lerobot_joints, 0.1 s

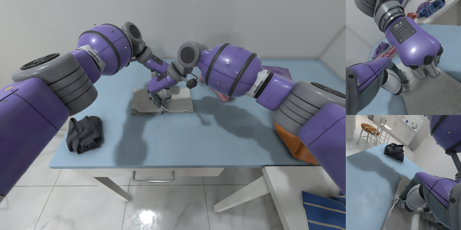R joints 97 19 -73 74 90 -63 -40, 551 48 853, 0 0 -100, 6 100 0, 3, tips 15 33 125, 21 50 125, 6 51 126, -12 48 122. L joints 107 7 -76 24 111 -77 -83, 639 41 854, 0 0 -100, 7 100 0, 1, tips 16 -36 125, 23 -52 126, 1 -51 125, -13 -47 122. Torso joints 390. Base. Head 0 52. Camera 175 0 1263, 62 0 -78, 0 -100 0
{"right_j1.pos": 97.2, "right_j2.pos": 18.7, "right_j3.pos": -73.1, "right_j4.pos": 73.8, "right_j5.pos": 90.0, "right_j6.pos": -63.0, "right_j7.pos": -40.3, "right_grip.pos": 3, "right_thumb_x.pos": 14.5, "right_thumb_y.pos": 32.6, "right_thumb_z.pos": 124.8, "right_index_x.pos": 20.9, "right_index_y.pos": 49.6, "right_index_z.pos": 125.4, "right_middle_x.pos": 6.2, "right_middle_y.pos": 51.1, "right_middle_z.pos": 126.0, "right_ring_x.pos": -12.3, "right_ring_y.pos": 48.3, "right_ring_z.pos": 122.3, "left_j1.pos": 106.7, "left_j2.pos": 6.8, "left_j3.pos": -76.3, "left_j4.pos": 24.5, "left_j5.pos": 110.8, "left_j6.pos": -76.9, "left_j7.pos": -83.1, "left_grip.pos": 1, "left_thumb_x.pos": 16.0, "left_thumb_y.pos": -35.9, "left_thumb_z.pos": 124.9, "left_index_x.pos": 22.6, "left_index_y.pos": -52.3, "left_index_z.pos": 126.3, "left_middle_x.pos": 1.3, "left_middle_y.pos": -50.9, "left_middle_z.pos": 125.1, "left_ring_x.pos": -12.8, "left_ring_y.pos": -47.2, "left_ring_z.pos": 122.0, "t1.pos": 390.0, "forward.pos": 0.0, "left.pos": 0.0, "turn_left.pos": 0.0, "pan.pos": -0.1, "tilt.pos": 51.7}

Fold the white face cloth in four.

{"right_j1.pos": 98.6, "right_j2.pos": 19.0, "right_j3.pos": -72.3, "right_j4.pos": 75.0, "right_j5.pos": 90.4, "right_j6.pos": -64.4, "right_j7.pos": -38.8, "right_grip.pos": 0, "right_thumb_x.pos": 18.8, "right_thumb_y.pos": 67.5, "right_thumb_z.pos": 108.9, "right_index_x.pos": 18.7, "right_index_y.pos": 28.7, "right_index_z.pos": 115.3, "right_middle_x.pos": 5.2, "right_middle_y.pos": 39.1, "right_middle_z.pos": 119.7, "right_ring_x.pos": -12.1, "right_ring_y.pos": 47.1, "right_ring_z.pos": 121.7, "left_j1.pos": 107.7, "left_j2.pos": 8.7, "left_j3.pos": -75.9, "left_j4.pos": 28.5, "left_j5.pos": 110.3, "left_j6.pos": -77.5, "left_j7.pos": -80.3, "left_grip.pos": 0, "left_thumb_x.pos": 19.6, "left_thumb_y.pos": -71.4, "left_thumb_z.pos": 107.9, "left_index_x.pos": 18.9, "left_index_y.pos": -31.2, "left_index_z.pos": 116.1, "left_middle_x.pos": 4.3, "left_middle_y.pos": -40.8, "left_middle_z.pos": 119.6, "left_ring_x.pos": -12.8, "left_ring_y.pos": -47.5, "left_ring_z.pos": 122.0, "t1.pos": 390.1, "forward.pos": 0.0, "left.pos": 0.2, "turn_left.pos": 0.0, "pan.pos": -0.1, "tilt.pos": 51.6}
